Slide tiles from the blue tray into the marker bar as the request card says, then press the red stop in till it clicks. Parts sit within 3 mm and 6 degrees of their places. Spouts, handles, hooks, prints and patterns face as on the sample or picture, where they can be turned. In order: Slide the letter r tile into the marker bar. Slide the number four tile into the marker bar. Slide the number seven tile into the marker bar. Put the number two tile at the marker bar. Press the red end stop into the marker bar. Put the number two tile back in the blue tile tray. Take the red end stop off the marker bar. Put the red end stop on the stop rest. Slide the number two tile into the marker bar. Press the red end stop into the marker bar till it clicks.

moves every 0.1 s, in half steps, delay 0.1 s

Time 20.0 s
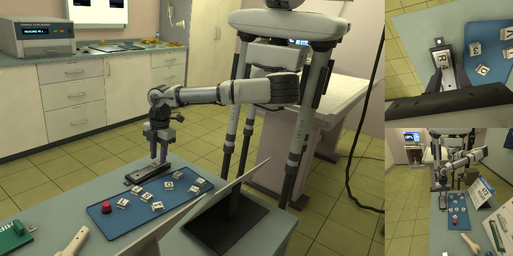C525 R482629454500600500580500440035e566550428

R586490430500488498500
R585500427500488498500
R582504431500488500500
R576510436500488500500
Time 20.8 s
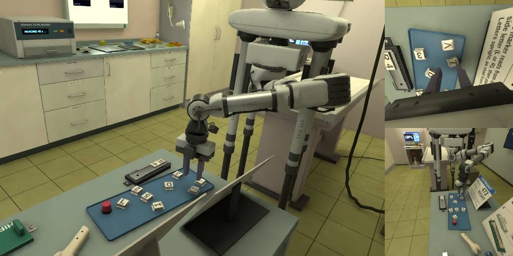C525 R512630429500600500589500455035e601550430

R505516497
hold
hold
hold
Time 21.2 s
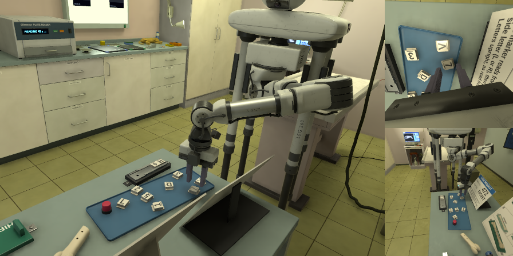C525 R513632429500600500590500457035e601551429

R498512501500496500500
R495524503
R498530501500496500500
R500526500
R500518500
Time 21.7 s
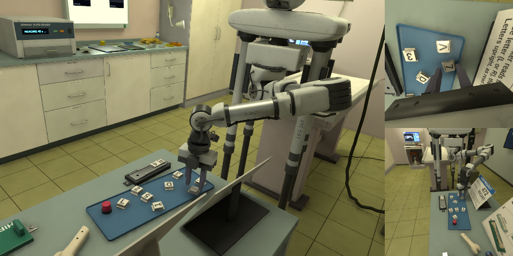C525 R513636429500600500591500459035e600553429

R498512501
hold
R500502500
hold
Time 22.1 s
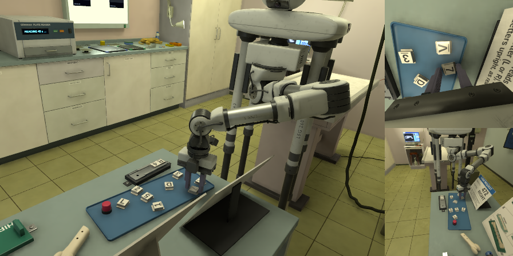C525 R513639429500600500591500460035e600554428

R502500500498500500484
R500500500
R500500500500500500500
hold
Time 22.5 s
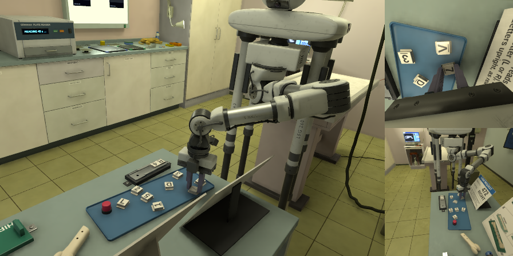C525 R513639429500600499591500460025e600554428

hold
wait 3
R500486500500502500500
R496470501500504500500
R479452503500508500500
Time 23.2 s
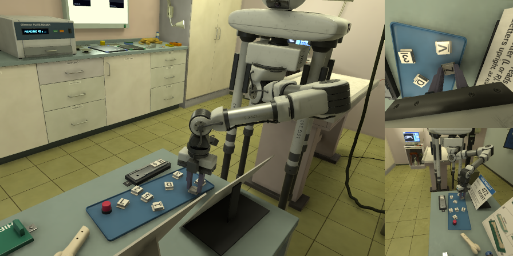C525 R513637429500600500591500459025e600552429

R454444506500510500500
R424450507500512498500
R403466510500512500500
R390482514500512500500
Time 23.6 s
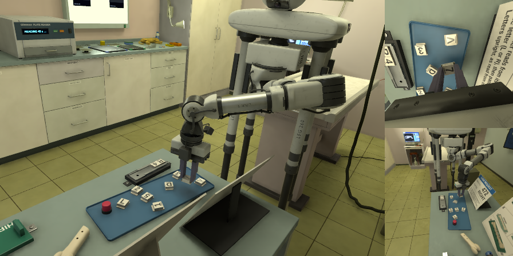C525 R505628430500600500589500454025e593550428

R386492513500512500500
R386498513500512500500
R388504513500512502500
R394510513500512502500
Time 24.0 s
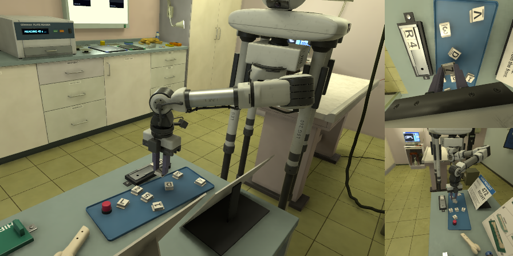C525 R480626432501600500584500445025e566552427

R401516512500512502500
R418526508500510502500
R439532504500510502500
R467534501500510500500
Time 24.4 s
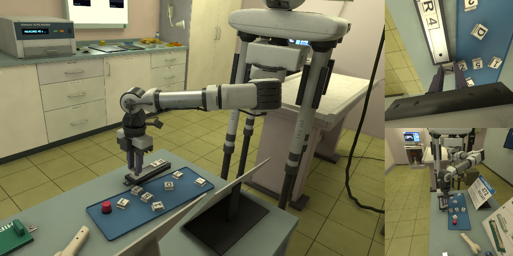C525 R461630434500600500579500439025e550558430

R485528501
R498518501500504500500
hold
hold
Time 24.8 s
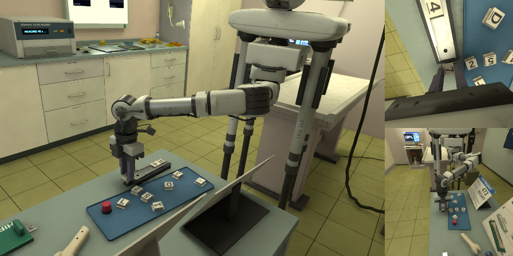C525 R458635435500600501576500436025e547560430

hold
R504504501
R508508502498500501500
R511508507
R511502513
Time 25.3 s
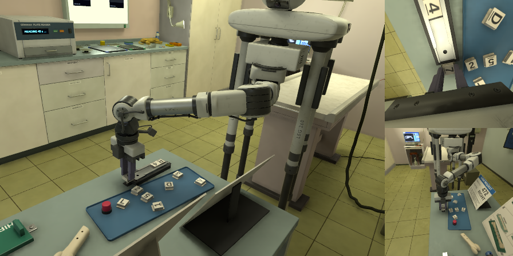C525 R459636435500600500576500435025e549560429

R514502520
R519504523
R523504526
R525502526
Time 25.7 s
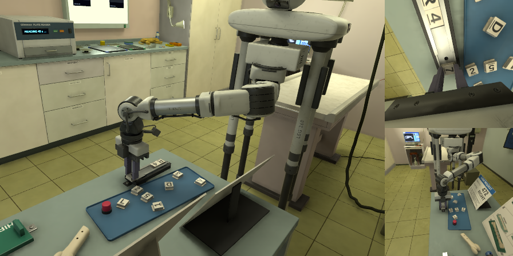C525 R462636439499600499576500435025e551559429

R526502529
R528502531
R533502536
R536502541500500498500
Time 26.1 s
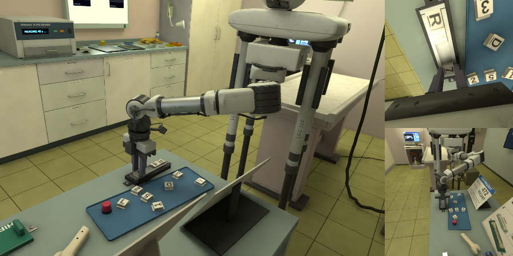C525 R467636444499600499576500436025e554558428

R533502536
R526502529e517498496
R516502518e507504497
R510502510
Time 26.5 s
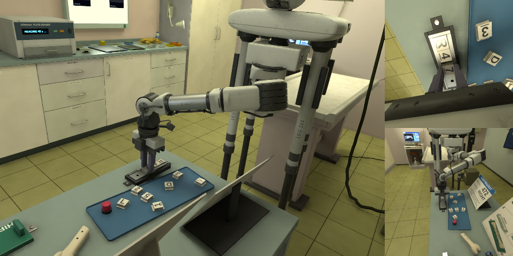C525 R473636451500600499576500436025e558556428

hold
hold
hold
R500500500500500500500
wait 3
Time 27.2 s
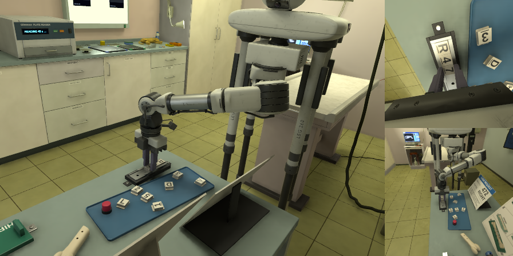C525 R474636452499600499577500436025e559556427

hold
hold
hold
hold
R500500500500500500510
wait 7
R502494500
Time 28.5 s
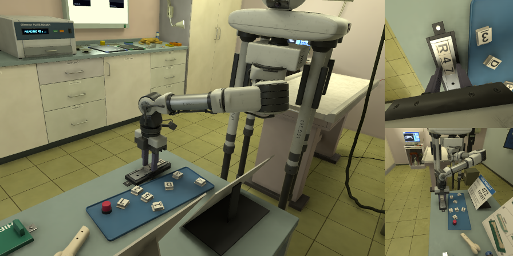C525 R474636452499600499577500436035e559556427

R502486500500502498500
R500476500500510498500
R499468496500524500500
R496464481500540500500
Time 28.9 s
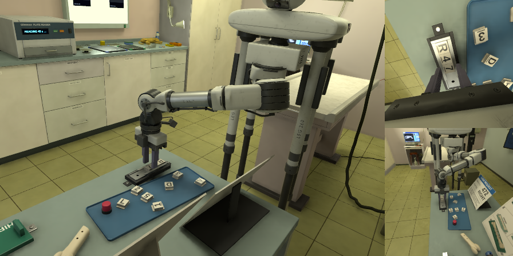C525 R474633452500600500574500432035e559555428

R494464466500550500500
R489472450500556500500
R488480438500558500500
R487490431500560500500
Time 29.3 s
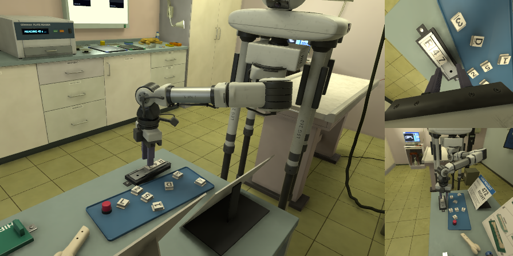C525 R472627445500600500546500411035e560554427

R487498431500558500500
R488504438498558500500
R488506444498558500500
R490512453498560500500
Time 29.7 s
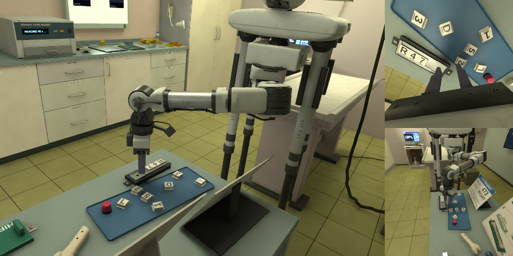C525 R470626432500600500508500400035e560558427

R491516459500560500500
R495520470500558500500
R496520483500556500500
R499518494498548501500
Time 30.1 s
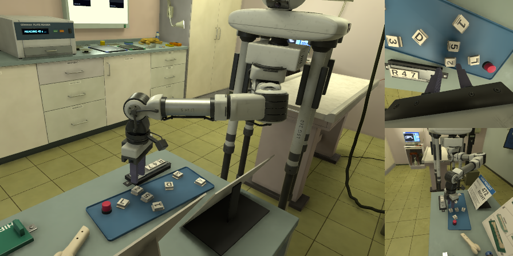C525 R469630424500600500463500407035e559563426

R499514498500536502500
R500510498500518500500
R500504500500506500500
hold
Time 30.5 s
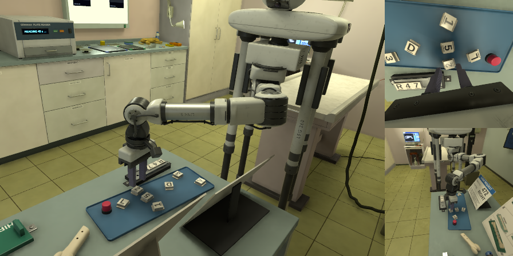C525 R468632424500600500449500414035e559564426

R500498500
R500498500500500500500
R498506500500498500500
R498520500500492500500
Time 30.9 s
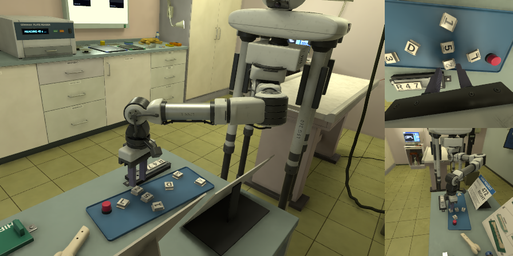C525 R468632424500600500449500414035e559564426

R498530500500492500500
R498530500
R500524500500498500500
R500516500
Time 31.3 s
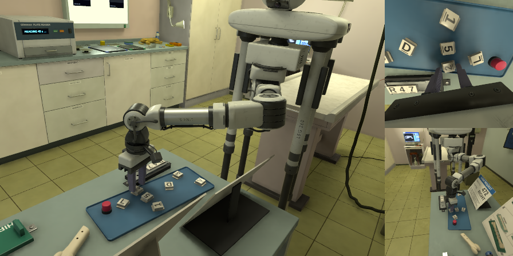C525 R468637424500600500452500412035e558566426

hold
R500502500
R500500500500500500484
hold
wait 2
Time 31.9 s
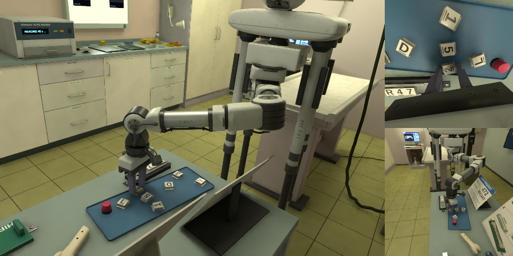C525 R468639424500600500452500412035e558568426

hold
hold
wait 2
R500496500
R500492500
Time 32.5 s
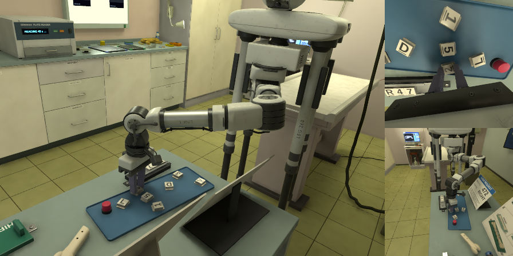C525 R468639424500600500452500412025e558567426

R500486500
R500482500500502500500
R500478500500512500500
R500472500500526500500
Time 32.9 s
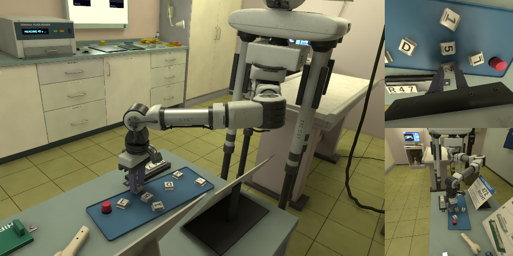C525 R468636424500600500452500412025e558566426

R497466503500544500500
R494462509500556500500
R486466517500562500500
R480470524500564500500
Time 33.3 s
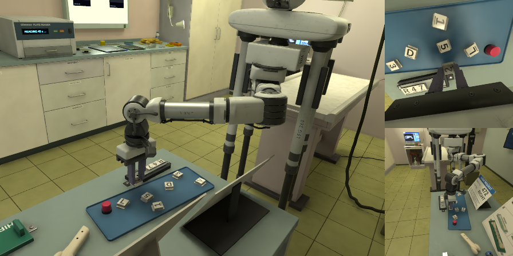C525 R467629425500600500427500432025e557563426

R473482529498564500500
R472494531498564500500
R475508529500564500500
R478516526500564500500
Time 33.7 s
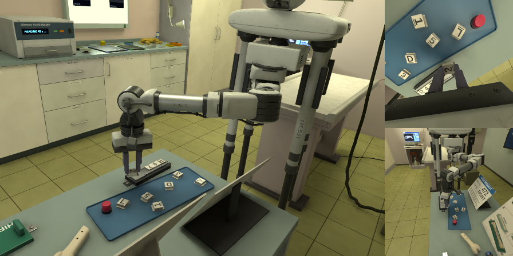C525 R462626430500600500405500470025e552564428

R483520519500564500500
R489522512500564500500
R494524507500562500500
R495524503500562500500
